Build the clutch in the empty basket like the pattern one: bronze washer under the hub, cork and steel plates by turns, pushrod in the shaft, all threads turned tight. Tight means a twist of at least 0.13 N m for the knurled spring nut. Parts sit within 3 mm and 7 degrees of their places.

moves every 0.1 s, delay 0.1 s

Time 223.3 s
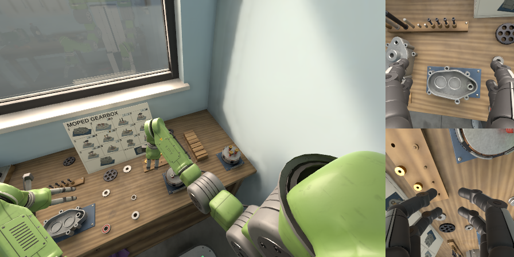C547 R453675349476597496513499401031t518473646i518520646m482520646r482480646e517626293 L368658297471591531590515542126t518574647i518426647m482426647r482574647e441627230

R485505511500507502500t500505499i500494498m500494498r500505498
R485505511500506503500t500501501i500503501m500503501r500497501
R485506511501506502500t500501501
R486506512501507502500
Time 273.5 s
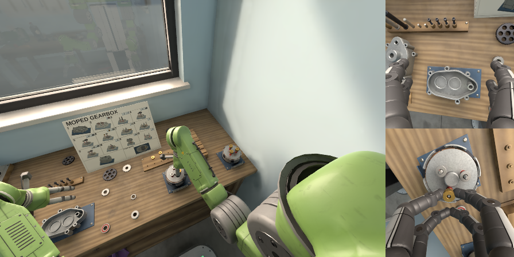C547 R494673337500600500495500600012t518485646i518513646m482505645r482495645e535629274 L368656297471591531590515542126t518574647i518426647m482426647r482574647e441624230

Rt500499500m500501500r500499500
Rt500499500i500501500m500501500r500499500
Rt500499499i500501499m500502499r500499499
R501500499t500495500i500505500m500507500r500493500
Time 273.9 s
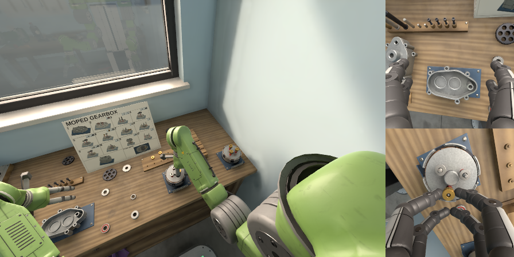C547 R494673337500600500496500600017t518482647i518515646m482507646r482493646e535629274 L367656297471591531590515542126t518574647i518426647m482426647r482574647e441624230

R501500499500498500500t500493500i500507500m500512501r500488501
R501500500500494500500t500495500i500505500m500511501r500489501
R500499502500485500500t501500500r500492501
R500499503500475500500t501503500
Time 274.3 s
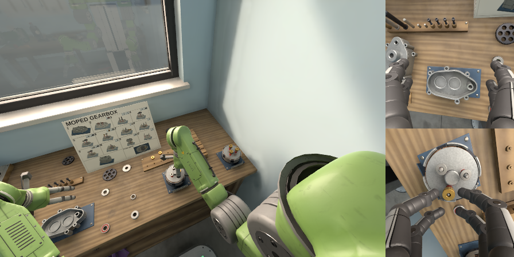C547 R494673337500600500489500599029t518476647i518521646m482518646r482482646e535629274 L367656297471591531590515542126t518574647i518426647m482426647r482574647e441624230

R499499504500470500500m500502500
R499500504500468500500i500500501
R498499503500467500500
R498499503500468500500
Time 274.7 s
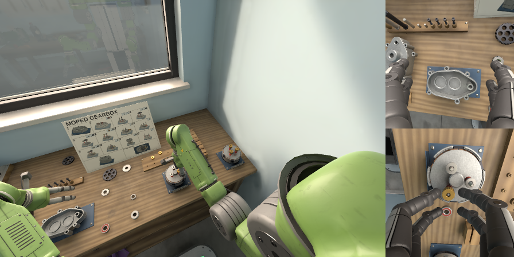C547 R493673339500600500442501582027t519479647i518522647m482521646r482479647e534627276 L367656297471591531590515542126t518574647i518426647m482426647r482574647e441624230

R498499502500474501500
R498500501500482501500
R499500500500490500500
Ri500502500
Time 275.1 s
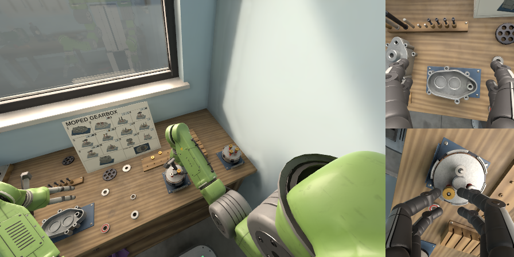C547 R492673340500600500422500563024t519479647i518519646m482521646r482479647e533625277 L367656297471591531590515542126t518574647i518426647m482426647r482574647e441624230

hold
Ri500503500e501494498
hold
hold
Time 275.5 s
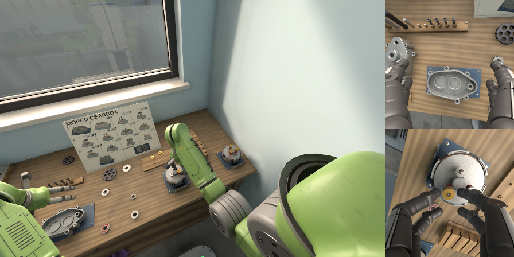C547 R492673340500600499421500562024t519479647i518519646m482521646r482479647e533625277 L367656297471591531590515542126t518574647i518426647m482426647r482574647e441624230

Rt500503500i500500501m500498500r500503500
Rt500505500i500497501m500495500r500505500
Rt500505500i500496501r500505500
Rt500505500i500495500m500495500r500505500
Rt499500500i500494500m500495500r500505500
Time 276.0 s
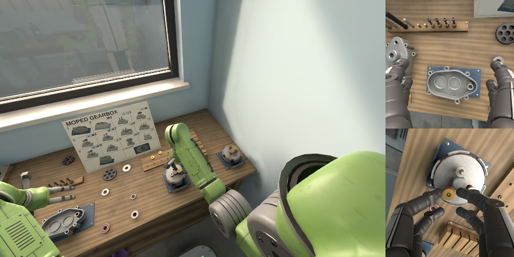C547 R492673340500600499421500562019t519483647i518518647m482517646r482483647e533624277 L367656297471591531590515542126t518574647i518426647m482426647r482574647e441624230

Ri500494500m500495500r500505500
Rt500499499i500499499m500495500r500505500
Ri500500499m500495500r500505500
Rm500495500r500506500
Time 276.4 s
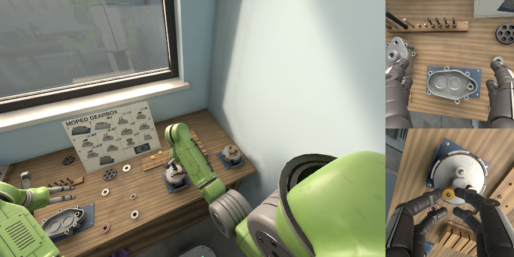C547 R492673340500600499421500562017t518482647i518514647m482512647r482489647e533624277 L367656297471591531590515542126t518574647i518426647m482426647r482574647e441624230

R502499499m500495500r500506500
Rm500495500
Rt500509497i500486495m500488494r500512494
Rt500518493i500473487m500476486r500524485
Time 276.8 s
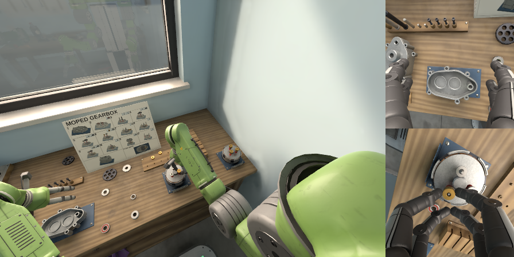C547 R492673340500600499422500562018t519482646i518516647m482507647r482494648e533624276 L367656297471591531590515542126t518574647i518426647m482426647r482574647e441624230

Rt500524488i500465479m500468477r500533476
Ri500466480m500469479r500531478
Ri500466480m500468479r500532478
Rt500517493i500473487m500476486r500525485
Rt500510496i500482492m500485492r500516491
Rt500510497i500483493m500486493r500515492
Rm500485493
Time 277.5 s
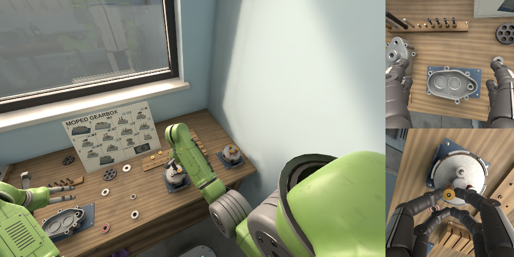C547 R492673340500600499422500562013t519484646i518513646m482506646r482495646e533624276 L367656297471591531590515542126t518574647i518426647m482426647r482574647e441624230

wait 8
R501500500501501500500
R502500499501504500500
R502499499500508500500t500512494i500482492m500483491r500517491
R502500499500510500500t500513494i500479491m500481490r500519490
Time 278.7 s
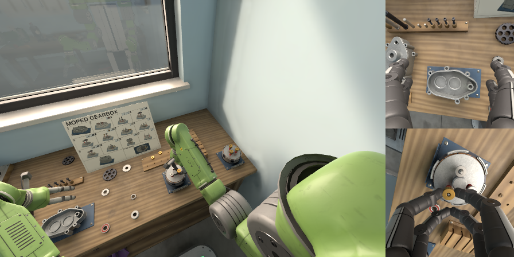C547 R492673340500600500424500565013t519484646i518514647m482506646r482495646e533625276 L367656297471591531590515542126t518574647i518426647m482426647r482574647e441624230

R502500498500510500500t500515494i500478490m500480489r500521489
R502499498500510500500t500515493i500478489m500479488r500521488
R502499498500510500500t500516493i500477489e501499499
R502499499500507500500
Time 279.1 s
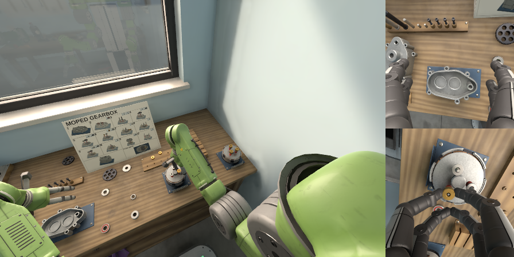C547 R493673339500600500434500576013t518484646i518513646m482506646r482495646e533626276 L367656297471591531590515542126t518574647i518426647m482426647r482574647e441624230

Rt500518492i500474487m500476486r500524485
Rt500520491i500471485m500473484r500528483
Rt500522489i500468482m500470481r500530480
Rt501524488i500466480m500468479r500532478
R502500499500504501500
R502500498500508501500
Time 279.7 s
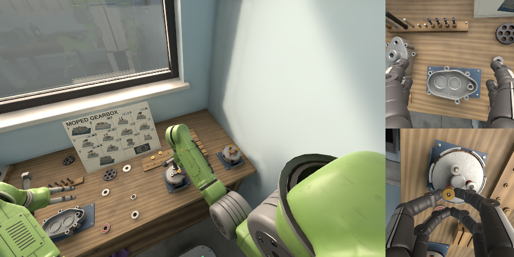C547 R493674339500600500438501578012t518484646i518513646m482505645r482496646e534626276 L367656297471591531590515542126t518574647i518426647m482426647r482574647e441624230

R502499498500510500500
R502499498500510500500
R502499498500510500500
R502499498500509500500
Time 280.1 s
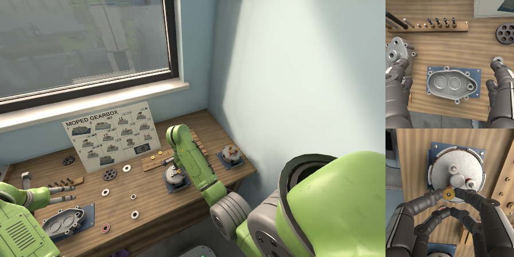C547 R493674339500600500449500586012t518485646i518513646m482505645r482496646e534627275 L367656297471591531590515542126t518574647i518426647m482426647r482574647e441624230

R501500498500506500500
R501500499
hold
hold
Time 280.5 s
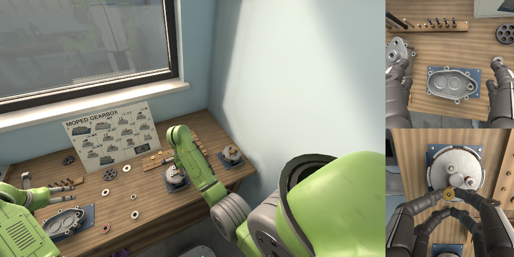C547 R493674339500600500455500589012t518485646i518513646m482505645r482496646e534627275 L367656297471591531590515542126t518574647i518426647m482426647r482574647e441624230

R501499499500504500500
R501499498500508500500
R501499498500510500500
R502499498500510500500
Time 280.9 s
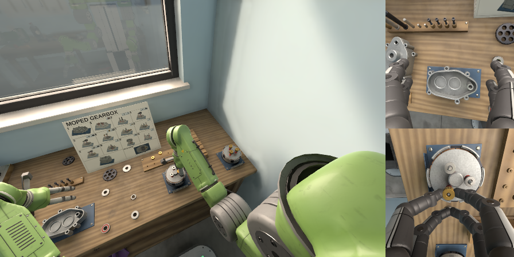C547 R494674338500600499463500593012t518485646i518513646m482505645r482496646e534628275 L367656297471591531590515542126t518574647i518426647m482426647r482574647e441624230

R502499498500510500500
R501500498500510500500
hold
R501499499i499467480
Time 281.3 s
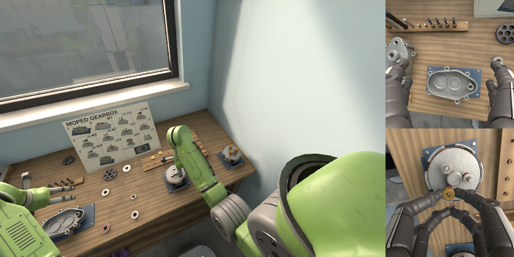C547 R494674338500600499474501597012t518485646i518513646m482505645r482496646e534628275 L367656297471591531590515542126t518574647i518426647m482426647r482574647e441624230

Ri499466480
Ri499467480
R502499499501501500500i499467480
R502499499501504500500i499467480
R502499498500508500500i499467480
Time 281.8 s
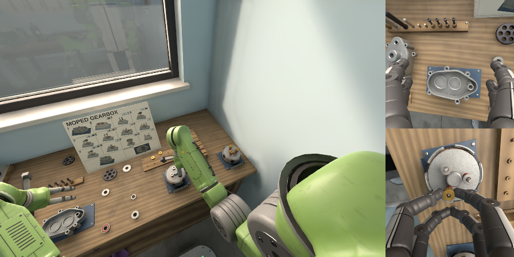C547 R494674338500600500475500597012t519485646i518513646m482505645r482496646e535629274 L368656297471591531590515542126t518574647i518426647m482426647r482574647e441624230

R502499498500510500500i499467480
R502500498500510500500i499466480
R503499498500510500500i499467480
R503499498500509500500i499467480
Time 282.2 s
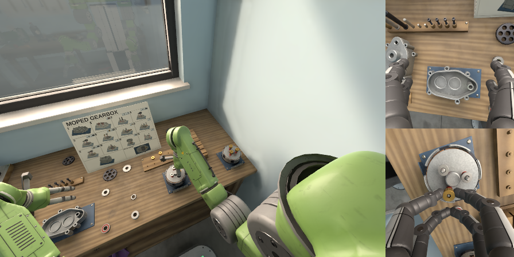C547 R494674337500600500487500599012t518485646i518513646m482505645r482496646e535629274 L368656297471591531590515542126t518574647i518426647m482426647r482574647e441624230

R503500499500506500500i499466480
Ri499466480
Ri499467480
Ri499467480
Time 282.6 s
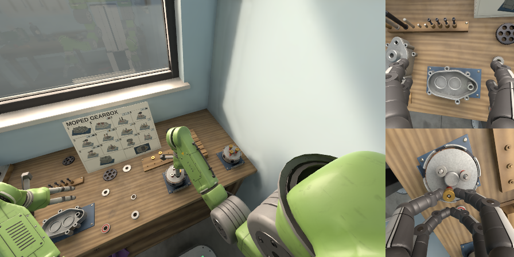C547 R494674337500600500495500600012t518485646i518513646m482505645r482496646e535630274 L368656297471591531590514542126t518574647i518426647m482426647r482574647e441624230

Rt500518492i499474487m500475486r500525485
Rt500506498i500490497m500491496r500509496
Rt500499500i500501500m500501500r500499500
Rr500499500
Rt500499499i500501499m500501499r500499499
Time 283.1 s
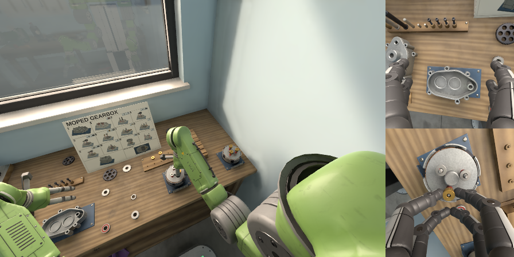C547 R494674337500600500495500600016t518483646i518515647m482507646r482494647e535630274 L368656297471591531590515542126t518574647i518426647m482426647r482574647e441624230

Rt500498499i500501499m500502499r500499499
R501499499t500494500i500505500m500507500r500494500
R500497499t500492501i500507500m500512501r500486501
R500495499t500495501i500505500m500511501
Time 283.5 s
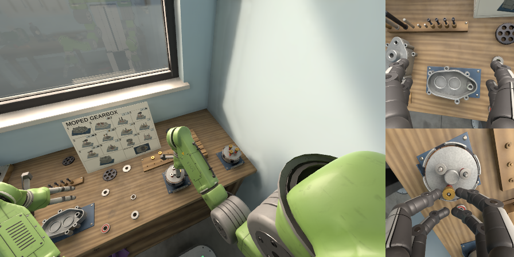C547 R494673337500600500496500600026t518477646i518519647m482514646r482488646e535630274 L367656297471591531590515542126t518574647i518426647m482426647r482574647e441624230

R500488500500499500500t500499500
R498481502500496500500t500503500m500504500r500496500
R489479510501486498500
R479483518501473496500
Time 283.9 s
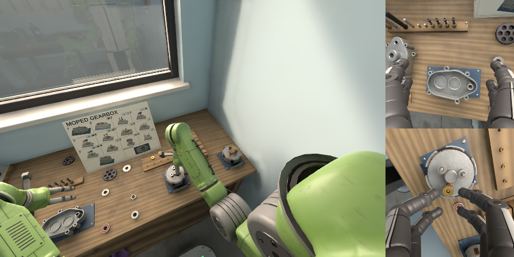C547 R493668338500600500491500600028t518477646i518522646m482521646r482479647e534627275 L367656297471591531590515542126t518574647i518426647m482426647r482574647e441624230

R467490527503459493500
R458495533505450493500
R453499535506445493500
R452502534507444495500
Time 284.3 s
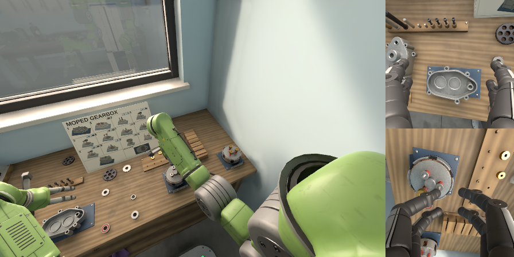C547 R478664350508599507435500576027t518478646i518522646m482522646r482479647e523620286 L367656297471591531590515542126t518574647i518426647m482426647r482574647e441624230

R453512531509445497500
R454522529510446499500
R457531526510448500500
R461535523509453502500
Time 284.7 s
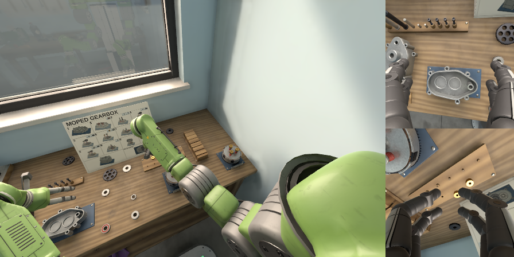C547 R459671364502597523400501507027t518479646i518522646m482522646r482479647e511618294 L368656297471591531590515542126t518574647i518426647m482426647r482574647e441624230

R471531517506465503500
R482522511504478503500
R493512505503489502500
hold
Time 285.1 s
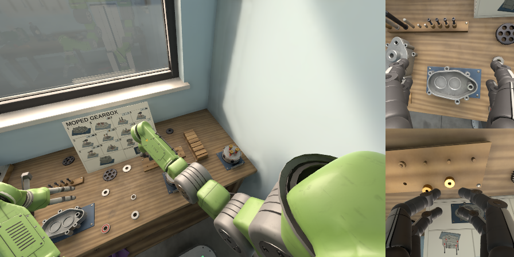C547 R447682371490596528407501463027t518479646i518522646m482522646r482479647e507620297 L368656297471591531590515542126t518574647i518426647m482426647r482574647e441624230

hold
hold
hold
hold
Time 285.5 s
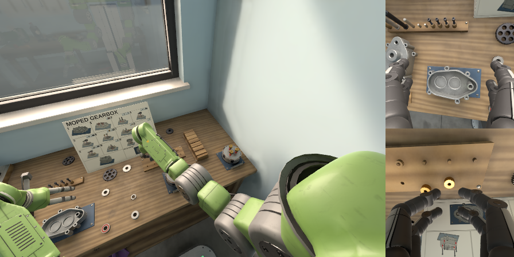C547 R447683371488595529408500462027t518479646i518522646m482522646r482479647e508621297 L368656297471591531590515542126t518574647i518426647m482426647r482574647e441624230

hold
hold
R502500499
hold
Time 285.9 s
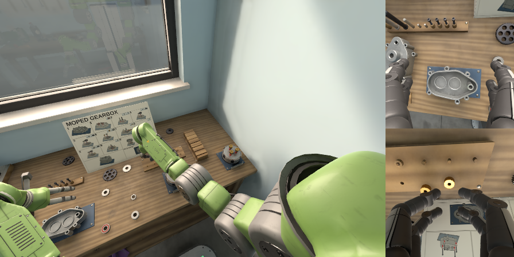C547 R447683371488595529408500462027t518479646i518522646m482522646r482479647e508622297 L368656297471591531590515542126t518574647i518426647m482426647r482574647e441624230

hold
hold
R501503500e499494502 Le500494500
R500507500
R500512499
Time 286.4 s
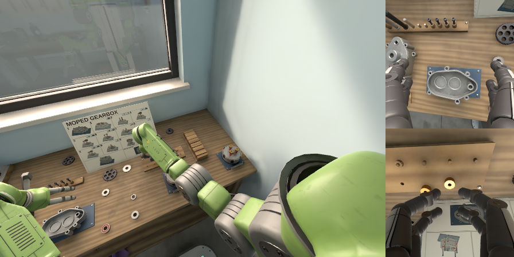C547 R447684371488595529408500462027t518479646i518522646m482522646r482479647e508622297 L368657297471591531590515542126t518574647i518426647m482426647r482574647e441624230

R501515498
R501509500
R501504500
hold
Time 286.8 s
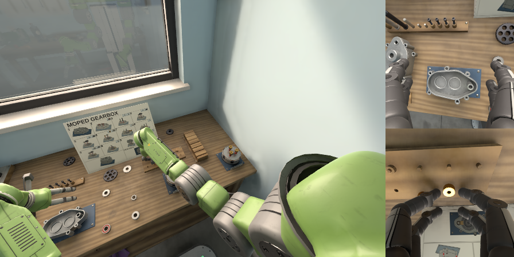C547 R447690371488595529408500462027t518479646i518522646m482522646r482479647e507623297 L368658297471591531590515542126t518574647i518426647m482426647r482574647e442624229

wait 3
Rt501505500i500496500m500496500r500505500
hold
Rt500505500m500496500r500505500
Rt500505500i500496500m500496500r500505500
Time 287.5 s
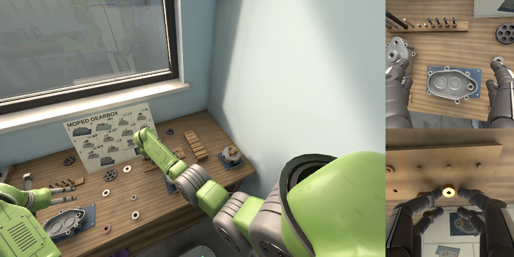C547 R447690371488595529408500462020t519482646i518519646m482519646r482483647e507623298 L368658297471591531590515542126t518574647i518426647m482426647r482574647e442624230

Ri500496500m500496500
Rt500501500i500496500m500496500
Rt500506497i500490497m500491497r500510496
Rt500514494i500481492m500483492r500519491
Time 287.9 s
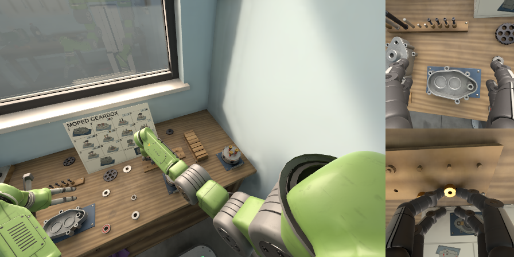C547 R447690371488595529408500462016t518485647i518517647m482515646r482486647e507623298 L367658297471591531590515542126t518574647i518426647m482426647r482574647e441624230

R502498499500497501500t500517492i500478489m500481490r500520489
R503494498500493501500t500514494i500480491m500488494r500512494
R506486495500482500500t500512496i500483494m500492497r500508497
R509478490500468500500i500484494
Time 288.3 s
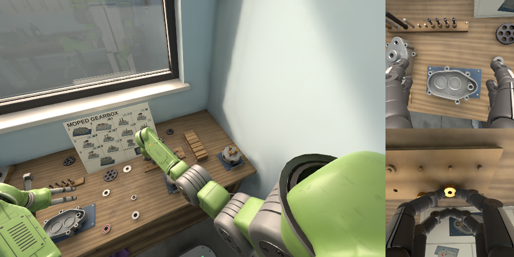C547 R447690371486595528409499458013t518486646i518515646m482507643r482496642e509624297 L368658297471591531590515542126t518574647i518426647m482426647r482574647e442624229

R512474486500455500500
R514473484500448500500i500483493
R515472483500444500500t500510496i500485495m500494498r500506498
R516472482500443500500t500508497i500488496m500496499r500504499
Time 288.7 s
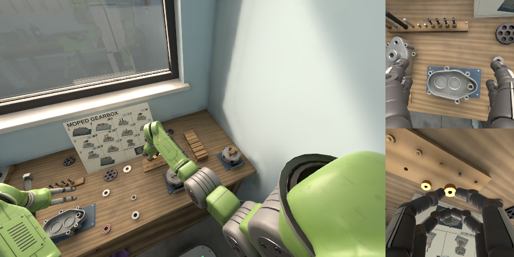C547 R451680366474595516448500414013t518487647i518516646m482507643r482495643e515623295 L368658297471591531590515542126t518574647i518426647m482426647r482574647e441624230

R518475482499442500500t500507497i500489496m500498499r500502499
R519477482499442500500t500506498i500491497m500499500r500501500
R520482482499443500500t500505498i500492497m500501500r500499500
R521490482499442500500t500504498i500493497r500499500
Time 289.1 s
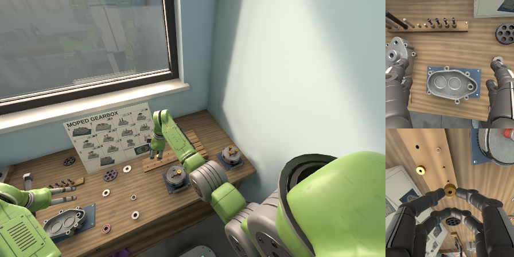C547 R458670357470595491528500404014t518486647i518516647m482508644r482495644e519616298 L367658297471591531590515542126t518574647i518426647m482426647r482574647e441624230

R522495483500442499500i500494498m500501500r500498500e493481512
R523498484500443499500r500499500e492489508
R523499484500443499500t500507498i500490497m500497499r500503499e492493505
R524499485499442499500t500509497i500487496m500494498r500506498e492491501 Le500500501
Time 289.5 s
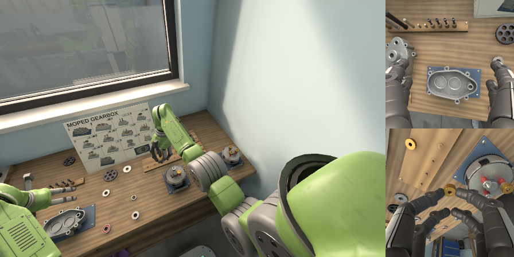C547 R467668350486595473590500457015t518486647i518516646m482509644r482493644e517609302 L367658297471591531590515542126t518574647i518426647m482426647r482574647e441624229

R524499487499442499500t500509496i500487495m500494497r500506497e493492496 Le499502501
R523499488500443500500i500488495m500496498r500504498
R523500489500443500500t500507497i500490496m500498499r500502499e499497485
R523500490500443499500
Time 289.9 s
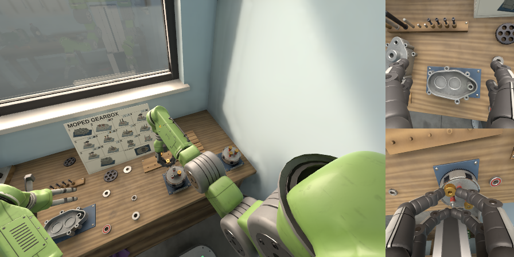C547 R477669344511595472593500537014t518486646i518516646m482507644r482495643e515607299 L368659297471591531590515542126t518574647i518426647m482426647r482574647e442626229

R520501491500449499500t500508497i500488496m500497499r500503499
R515502493500460499500m500496498r500504498
R510505496501475499500i500487495
R505504498501488500500
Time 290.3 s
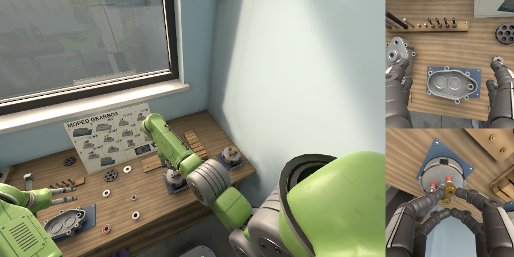C547 R485669341527595486545500589014t518486646i518516646m482508644r482495644e518606291 L368659297471591531590515542126t518574647i518426647m482426647r482574647e441626230

R502502499
hold
hold
hold
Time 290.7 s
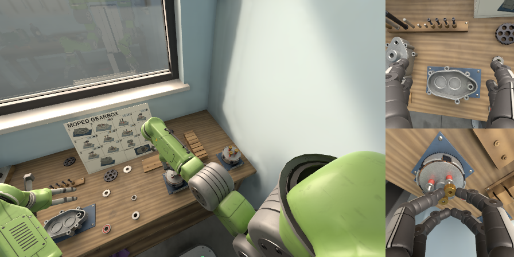C547 R486670341529595490535499594014t518486646i518516646m482508643r482495643e519606289 L367659297471591531590515542126t518574647i518426647m482426647r482574647e441626230

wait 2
R501500499
R501501499
R502503499
R502504499499500499500
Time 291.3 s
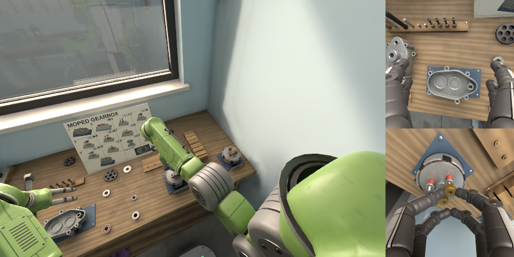C547 R486670341529595490536499593014t518486646i518516646m482508643r482495643e519606288 L367659297471591531590515542126t518574647i518426647m482426647r482574647e441626230

R502504499
R501503499
hold
hold
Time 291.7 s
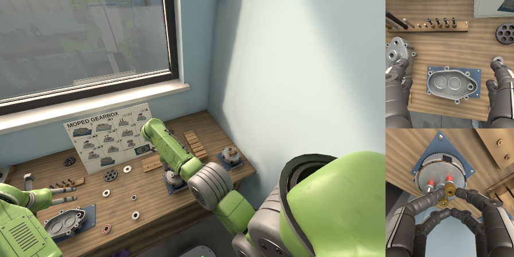C547 R487672341530595489536500593014t518486646i518516646m482508643r482495643e518606289 L368659297471591531590515542126t518574647i518426647m482426647r482574647e441626230

hold
hold
hold
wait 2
R501499498500512501500e500506503 Le499499501
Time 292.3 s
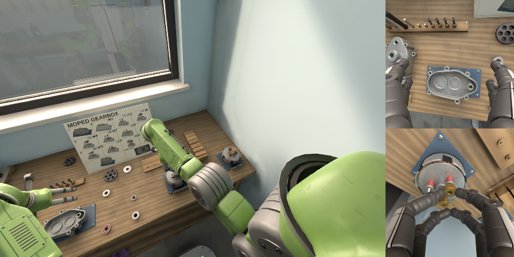C547 R487672341530595489536500593014t518486646i518516646m482508643r482495643e518606289 L368659297471591531590515542126t518574647i518426647m482426647r482574647e441626230

R500499496500527501500
R499500496500542500500
R497499496500553500500
R496500496500559500500
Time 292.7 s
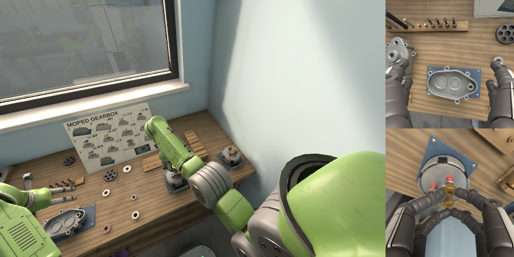C547 R486671339524595480566500575014t518486646i518516646m482508643r482495643e519608291 L367658297471591531590515542126t518574647i518426647m482426647r482574647e441625230

R496500497500560500500e513513502
R496500498500560500500
R496499500500560500500
R497499502500560500500i500490496
